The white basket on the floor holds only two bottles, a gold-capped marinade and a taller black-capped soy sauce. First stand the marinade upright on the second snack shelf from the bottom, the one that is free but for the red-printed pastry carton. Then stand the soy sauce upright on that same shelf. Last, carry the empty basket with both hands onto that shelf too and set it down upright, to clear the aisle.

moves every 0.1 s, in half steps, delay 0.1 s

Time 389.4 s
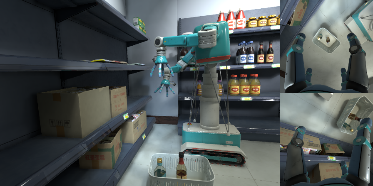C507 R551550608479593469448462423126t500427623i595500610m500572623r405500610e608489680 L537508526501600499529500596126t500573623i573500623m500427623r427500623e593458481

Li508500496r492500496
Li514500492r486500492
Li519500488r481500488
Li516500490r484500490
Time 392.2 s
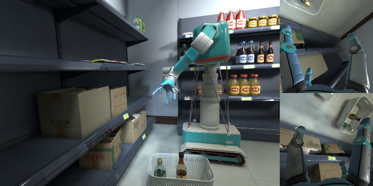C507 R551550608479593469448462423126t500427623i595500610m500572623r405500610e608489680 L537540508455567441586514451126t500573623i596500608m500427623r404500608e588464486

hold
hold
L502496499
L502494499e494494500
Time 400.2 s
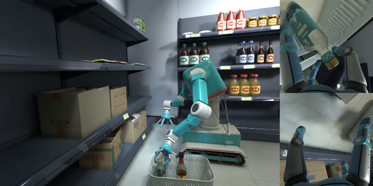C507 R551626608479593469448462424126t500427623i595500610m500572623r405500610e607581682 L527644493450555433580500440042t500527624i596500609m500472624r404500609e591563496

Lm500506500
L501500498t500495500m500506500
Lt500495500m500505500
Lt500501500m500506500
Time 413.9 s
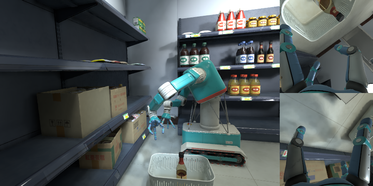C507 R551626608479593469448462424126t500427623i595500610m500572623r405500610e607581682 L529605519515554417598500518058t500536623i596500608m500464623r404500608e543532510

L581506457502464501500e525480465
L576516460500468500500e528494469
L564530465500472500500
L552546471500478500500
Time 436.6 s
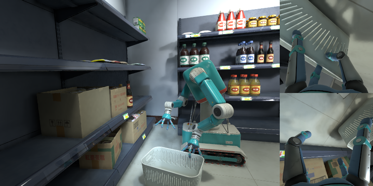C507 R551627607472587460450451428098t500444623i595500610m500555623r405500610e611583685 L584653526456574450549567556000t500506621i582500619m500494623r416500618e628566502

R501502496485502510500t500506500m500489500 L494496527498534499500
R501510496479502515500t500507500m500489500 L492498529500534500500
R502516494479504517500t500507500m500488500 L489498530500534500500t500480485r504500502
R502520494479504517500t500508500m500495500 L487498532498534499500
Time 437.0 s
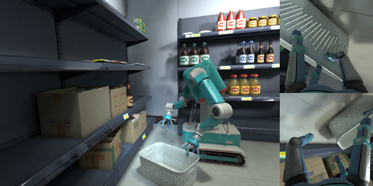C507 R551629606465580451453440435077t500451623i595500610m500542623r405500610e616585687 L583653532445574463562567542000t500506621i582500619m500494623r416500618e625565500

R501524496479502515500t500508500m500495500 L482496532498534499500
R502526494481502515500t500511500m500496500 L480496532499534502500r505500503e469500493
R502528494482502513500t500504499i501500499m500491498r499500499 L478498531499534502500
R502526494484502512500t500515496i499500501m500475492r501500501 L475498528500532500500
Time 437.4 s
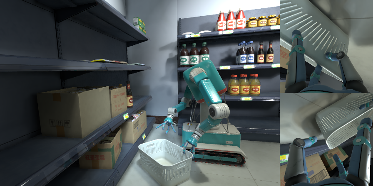C507 R551634605455567441460426446060t500462623i595500610m500535623r405500610e622587689 L578653540437574477570567525000t500506621i582500619m500494623r417500618e620565498

R501522496487502511500t500503499i501500499m500496499r499500499 L478498525500528500500
R501516496489502509500t500514497i499500500m500487496r501500500 L484498520499522502500
R502510499492502506500t500497502i502500498m500513503r498500498 L485496515498516501500
R502504499t500496502i503500497m500511503r497500497 L491496508500510500500
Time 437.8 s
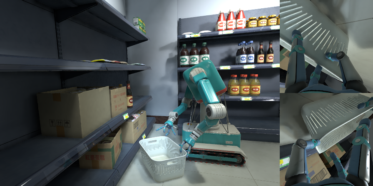C507 R551639604450558436465418455035t500473621i593500611m500521620r407500611e625587689 L574653545434574489574567511000t500506621i582500619m500494623r418500619e614565497

Ri502500498r498500498 L497498503
Ri502500498r498500498 Lt500481486m500536464r503500501
R500496500499500502500
Ri502500498r498500498
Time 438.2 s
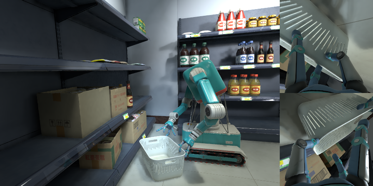C507 R551639604449557435465418455053t500467623i592500612m500533623r408500612e625588689 L573653546434575491574566510000t500506621i582500619m500495623r419500619e613565497

R500498500i504500496 Lr505500502
Rr498500498
hold
hold
L502498501
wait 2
R507516506500494500500t500504500m500496500r494500495 Lt500481487m500536463
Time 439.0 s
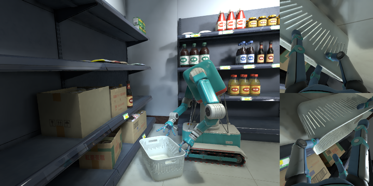C507 R551639604449556435465417456054t500466623i592500612m500533623r410500614e625588689 L573653546434575491574566510000t500506621i583500619m500494623r419500619e613565497

R514536510498490499500t500507498i504500497m500490497r495500495
R510548509498492499500t500507498i502500498m500489497r496500497
R503548503t500508498i501500499m500489497r501500500
R499536502t500502501i503500498m500499502r498500498
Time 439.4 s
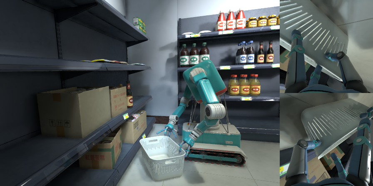C507 R553648605452556432467417455038t500473622i594500611m500525621r406500610e621586692 L573653546434575491574566510000t500506621i583500619m500494623r420500619e613565497

R499520502t500501502m500500503r498500498
Rt500501501m500500502
R501500498t500504501m500496501
Rt500505500m500495500 Lt500482487m500537462
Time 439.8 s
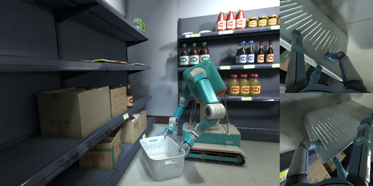C507 R553652605452556432467417455034t500476623i595500610m500523623r404500609e617585690 L573653546434575491574566510000t500506621i583500619m500494623r420500619e613565497

Rt500505500m500495500
Rt500505500m500494500
Rt500505500m500494500
Rt500505500m500494500
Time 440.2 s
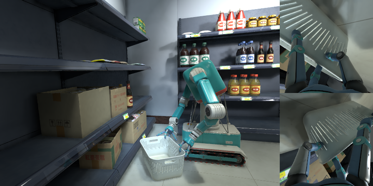C507 R553652605452556432467417455023t500481623i595500610m500517624r404500609e617585690 L573653546434575491574566510000t500506621i583500619m500494623r421500620e613565497

Rt500499500m500494500
R500496500m500494500
Rm500494499
Rm500493499
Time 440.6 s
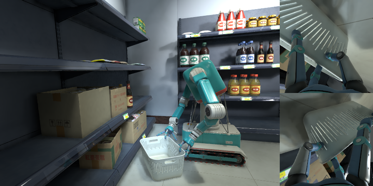C507 R553652605452556432468417455016t500481623i595500610m500511624r404500609e617585690 L573653546434575491574566510000t500506621i583500619m500494623r421500620e613565497

Rm500494500
Rm500495500
Rt500509496i501500499m500489493r501500501
Rt500519490i498500501m500476480r503500503
Rt500526483i496500504m500467467r505500504
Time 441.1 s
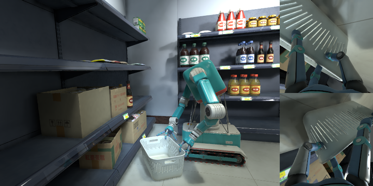C507 R553652605452556432468417455011t500482623i595500610m500506624r404500609e617585690 L573653546434575491574566510000t500506621i583500619m500495623r421500620e613565497

Rt500525483i494500505m500469471r505500504 L500498500m500537461r504500502
Rt500524484i495500504m500470472r505500504
Rt500522486i495500503r505500504
R500496500498500501500t500520487i496500503m500469471r506500504
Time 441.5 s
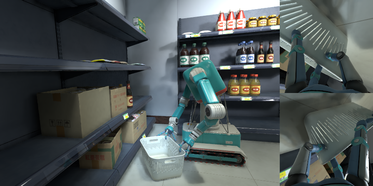C507 R553652605453557433467418453003t500487620i589500615m500504621r409500613e618585690 L573653546434575491574566510000t500506621i583500619m500495623r421500620e613565497

Rr506500504
R498490499t500519488i496500502m500469470r506500504 L500492500e510498503
R496482499i499500501r506500503e496484499 L498484501499500502500e526490503
R496470499497500503500i499500500r506500503e496472499 L498476501e536482506
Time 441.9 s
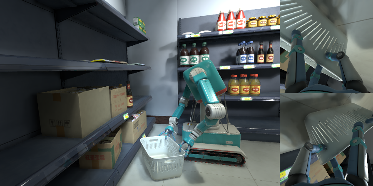C507 R553652605453558433467418453003t500488620i585500618m500504621r416500617e617585690 L573653546434575491574566510000t500506621i583500619m500495623r421500620e614564497

R498462499i498500501e496462499 L498468499499502502500e538474507
R500456500i498500501r505500502e494454498 L500460500499502502500e540466507
R500450500i496500502e496450501 L500452500e540462507
R500444500e499450504 L500446500e540458505
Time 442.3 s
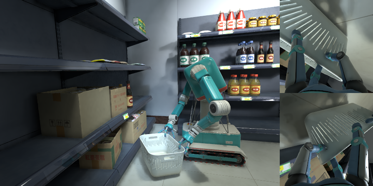C507 R552645605453557433468418452003t500488620i582500619m500504621r422500620e617577689 L572646546433574491573567510000t500506621i583500619m500495623r421500620e622559498

R500442500497502503500e501452504 L500446500e536458504
R502450501i497500501m500469469e498450501 L502452501t500483488m500537460e527462506
R502452501e496450499 L500454500e526462505
R500452500t500518489i497500501e497450497 L502454501e525464507
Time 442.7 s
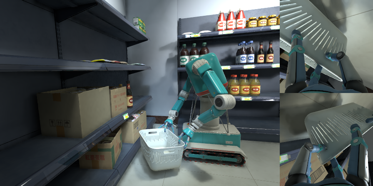C507 R551634606452557433468418453003t500488620i579500620m500504621r424500621e617566690 L572635546433574491573567510000t500506621i583500619m500495623r421500620e629550499

R500456500496500501500e495450494 L502458501e521464506
R500456500e495450494 L502458501e521464506
R500456500e495450494 L500458500e521464508
R502454499e497450497 L500456500e521464506
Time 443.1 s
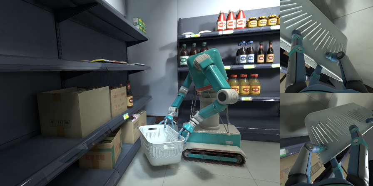C507 R551625606452557433468418453003t500488620i576500621m500504621r424500621e616555689 L572626546433574491573567510000t500506621i583500619m500495623r421500620e634542501

R502456499e497450497 L502456499499502502500e519464506
R500456500e497450495 L502458501e517464505
R500458500e498450493 L500460500e516466509
R502456501e499450496 L502456501e519464507
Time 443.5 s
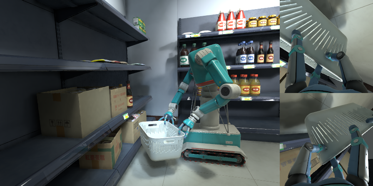C507 R551616605452557433468418453003t500488620i576500621m500504621r424500621e615544688 L572617546433574491573567510000t500506621i583500619m500495623r421500620e638534502

R502454499e497450495 L502456499e519464507
R502454501e499450496 L502456501e519464507
R502456501e498450491 L502460501e516464509
R502456501i499500501m500468468e498448491 L502458501e516464509
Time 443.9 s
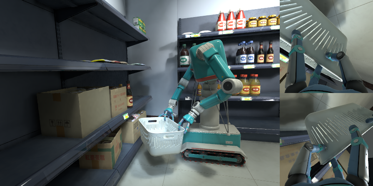C507 R552607605452557433468418453003t500488620i576500621m500504621r424500621e614534686 L572609546433574491573567510000t500506621i583500619m500495623r421500620e642526504

R500456500e498448491 L502456499e518462509
R502452499e500450494 L502454499e521462508
R502454499e500450492 L502456499e518464509
R502456501e500450492 L502456501500500500500e518464511
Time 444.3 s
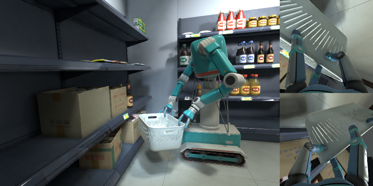C507 R552598605452557433468418453003t500488620i576500622m500504621r424500621e614522684 L572600546433574491573567510000t500506621i583500619m500495623r421500620e646518506

R500454500e500452494 L502456501e519464512
R502456501e500454492 L502458501t500483489m500537459e519464512
R502458501e503454490 L502458499e521464514
R502458499496500499500e503454490 L502458499e524464517
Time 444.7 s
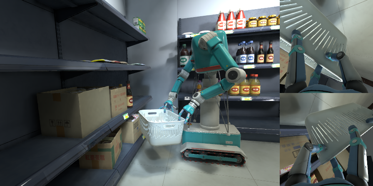C507 R552590605452557433468418453002t500488620i575500622m500503621r424500621e614512682 L573591546434574491573567510000t500506621i583500619m500495623r421500620e650510508

R502462501e502454486 L502462499e523466521
R502468501e503454474 L502470499e518468524
R502478501e505468474 L502480501e518478524
R502488501e505488489 L502488499498502499500e519492522
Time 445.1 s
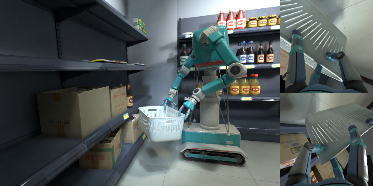C507 R552582605453557433468418453002t500488620i575500622m500503621r424500621e614501678 L573583546434574491574567510000t500507621i583500619m500495623r421500620e654503512

Le515500515
hold
L502496501
Rt500518490m500468467
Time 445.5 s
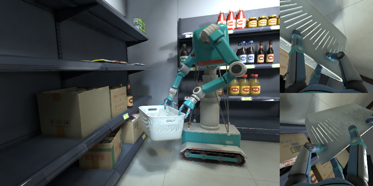C507 R553582605453557433467418453002t500488620i575500622m500503621r424500621e614499677 L573582546434575491574566509000t500506621i583500619m500495623r421500620e657502516

hold
R504496514496506501500 L493496510500506500500
R512498537496516501500 L479498529500516500500
R518498553496522501500 L469498543499524502500
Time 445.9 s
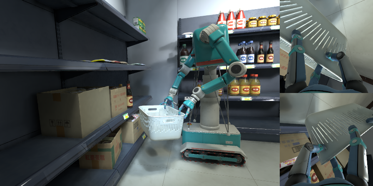C507 R553582607451557434466418454002t500488620i575500622m500504621r424500621e615500679 L572583547434575493575566508000t500506621i583500619m500495623r421500620e656502516

R517496555496522501500 L468498545501524502500
R513496549495522503500 L469498541502522501500
R512496545495520503500 L470498539500522500500
R512496539496518501500 L474498534499520502500
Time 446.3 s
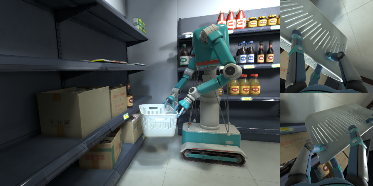C507 R556582619441557443459418461002t500488620i575500622m500504621r424500621e630509689 L565583557434575504575566496000t500507621i583500619m500495623r421500620e648505514

R508496529498516501500 L480498527499516502500
R506498523497512503500 L484498520500512500500
R504496516495508503500 L488496513500508500500
R501496511 L493496508
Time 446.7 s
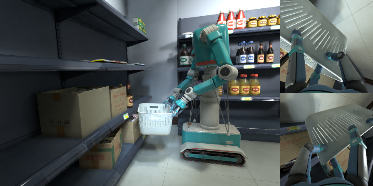C507 R558583626436557449455418465002t500488620i575500622m500504621r424500621e641513690 L560583563434575511574567488000t500507621i583500619m500495623r421500620e640507513

hold
R502496501
hold
hold
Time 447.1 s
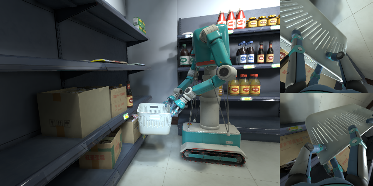C507 R558583627436557449454418465002t500488620i575500622m500504621r424500621e642513690 L560583564434575511574566487000t500507621i583500619m500495623r421500620e639507513

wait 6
R500496500499502502500
R498496501e510504488 Lm500537458
Rt500517490m500467466e513504485
R499496502499502502500
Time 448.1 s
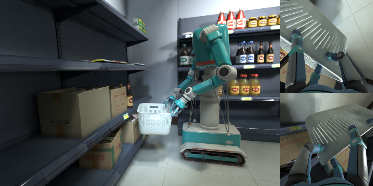C507 R557583626435558450454418465002t500488620i575500622m500504621r424500621e643514689 L560583564434575511574566487000t500507621i583500619m500495623r421500620e639507513

R499496502500502500500e513504483
Re516506482
R502496501498500501500e516504482
R504496499498498501500e515504484
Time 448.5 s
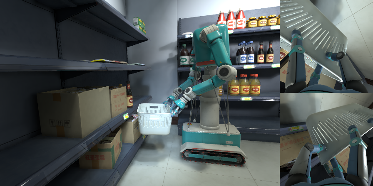C507 R557583627436559451453419464002t500488620i575500622m500503621r424500621e646515685 L560583564434575511574566487000t500507621i583500619m500495623r421500620e639507514

R504494499497498503500e512502487
Re509502492
R502494499497500503500e502500499
Re501502502
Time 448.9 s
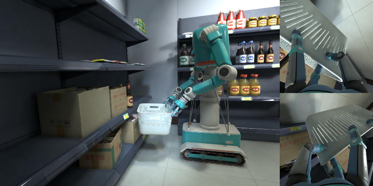C507 R558583627436559450454419464002t500488620i575500622m500503621r424500621e648515681 L560583564435575511574566487000t500507621i583500619m500495623r421500620e639507513

hold
Rm500467465
hold
hold
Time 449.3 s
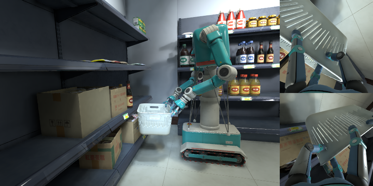C507 R558583627436558450454419464002t500488620i575500622m500503621r424500621e649515680 L560583564435575511574566487000t500507621i583500619m500495623r421500620e639507513

hold
R501492498
R501492498495500503500
R501492498
L501498502501502502500
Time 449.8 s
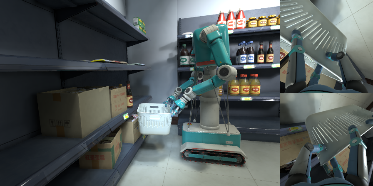C507 R558583626436558450454419465002t500488621i575500622m500503621r424500621e649515681 L560583563434575511574566487000t500507621i583500619m500495623r421500620e639507513

hold
hold
R518490516495508503500 L505494520500508500500
R548488543495518503500 L511490549500518500500e478502498
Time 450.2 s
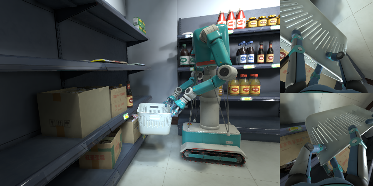C507 R558583627436558449454419465002t500488621i575500622m500503621r424500621e649515681 L560583564434574511573567487000t500507621i583500619m500495623r421500620e639507513

R568486561498524501500 L512488568500526500500e471506500
R567486563498526501500 L510488572500526500500e473508507
R564488560497526503500 L510490572500526500500e472508511
R564488560497526503500 L510490574501526502500e467508513
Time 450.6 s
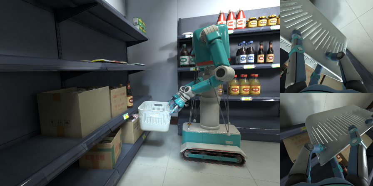C507 R570581639429558460449419472002t500488621i575500622m500503621r424500621e669516678 L562582576437575521571566476000t500507621i583500619m500495623r421500620e634508514

R562484558497526503500 L510488574501526502500e465510515
R559482557497524503500 L507484575500526500500e463510519
R548474556497522503500 L504474574500524500500e461510520
R539464553497520503500 L500464571500520500500e460508517
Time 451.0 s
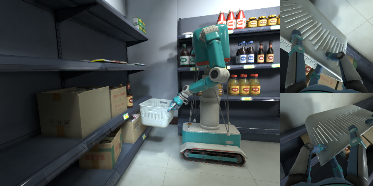C507 R583579652423558474444419482002t500488621i575500622m500503621r424500621e687513675 L564580592442575532565566463000t500507621i583500619m500495623r421500620e627510517

R529450550497518503500 L498452566500516500500
R521436550497514503500 L494438563502514501500
R511424549497512503500 L491426560502512501500
R503416547498510506500e527482479 L488416555499510502500
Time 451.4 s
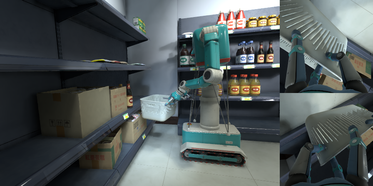C507 R590570664421559483442419490002t500488621i575500622m500503621r424500621e699508671 L563570607447575539560566455000t500507621i583500619m500495623r421500620e618512522

R499410546498508506500e520486481 L486412554499508502500
R499408546497508503500e513490489 L486412554502508501500
R499410546497508503500 L486412554502508501500
R495412544499506504500 L485412552500508500500
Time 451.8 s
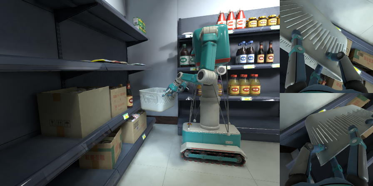C507 R591552675420558488442419493002t500488621i575500622m500503621r424500621e703505666 L561552619449575542557566452000t500507621i583500619m500495623r421500620e610513528

R487420544499506504500 L479422550500506500500
R473432544 L468434547500504500500e446492549
R455448541498502501500 L455448541e443488546
R441462537 L442462535e447484541
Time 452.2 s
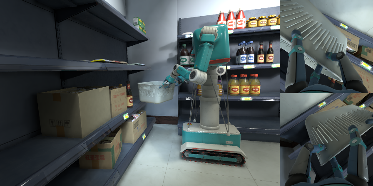C507 R588535685419558491442419496002t500488621i575500622m500503621r424500621e700507667 L556536630451575544556566449000t500507621i583500619m500495623r421500620e599512539

R425478535t500516490m500467463 L431478530
R411490533499498504500m500467464e407532540 L420490525500498500500
R404498530499494504500e402526544 L414498523500494500500
R402498530499494504500 L413500521500494500500t500484489m500537457
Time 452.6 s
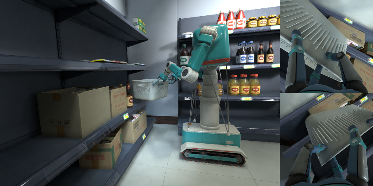C507 R572531692420559490441419496002t500488620i575500622m500503621r424500621e682514675 L541531637451576543556565449000t500507621i583500619m500495623r421500620e588508548

R404498529499496504500 L415498521502496501500
R407498527499496502500 L417500520502496501500
R413498527499496502500 L422500519500496500500
R417500526 L426500518500496500500
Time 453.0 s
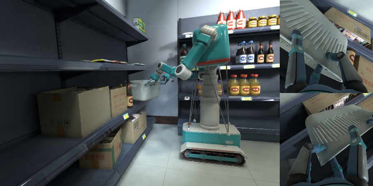C507 R551531698421559486441419493002t500488620i575500622m500503621r424500621e661517686 L522531642450576541559565452000t500507621i583500619m500495623r421500620e579503556

R424500524499498504500e426486526 L430502517
R431502522499498502500e433484522 L437504515500498500500
R438504520498498501500e439482522 L442504512500498500500
R445506517 L447506512
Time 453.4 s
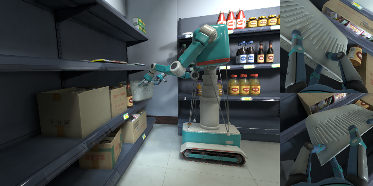C507 R534533703421560483441420492002t500488620i575500622m500503621r424500621e645514693 L507533646449577539561564453000t500507621i583500619m500495623r420500620e571496564

R449506517 L451508511502498501500
R454506516499500502500 L455508510
R461504514499498502500 L460508507
R468502510 L467506505499500502500
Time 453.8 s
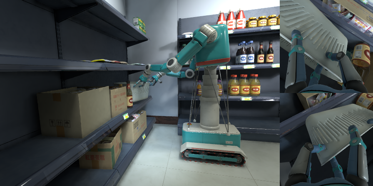C507 R522535707422560482440420492002t500488620i575500622m500503621r424500621e633509697 L496535650449577538562564455000t500507621i583500619m500495623r421500620e567489572

R477500508 L476504503
R486500506 L485502502
R493498502 L492500498
L497498497
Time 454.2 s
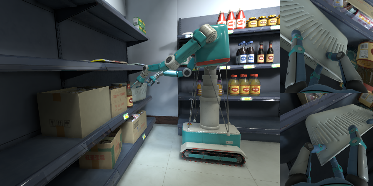C507 R516536708422560481440420491002t500488620i575500622m500503621r424500621e628506700 L490536651449577538563564455000t500507621i583500619m500495623r421500620e564484577

hold
R502494501
Rt500516491m500467463
R502498501 L501500496
R502502501 L501504496
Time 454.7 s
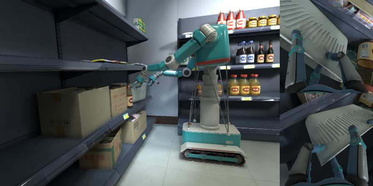C507 R516536708422560481440420491002t500488620i575500622m500503621r424500621e627506700 L490537651449577538562564455000t500507621i583500619m500495623r421500620e564484577

R502506501 L501508496
R502508501 L501508496
R502506501 L501508498
R502506501 L501508498
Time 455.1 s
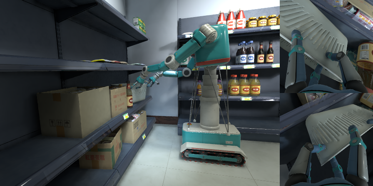C507 R515539708422560481440420491002t500488621i575500622m500503621r424500621e627506700 L490539651449577538563564455000t500507621i583500619m500495623r421500620e564484578

R504508501 L501508496
R504506501 L501508496
R502506501 L501508496
R502494501 L501492498
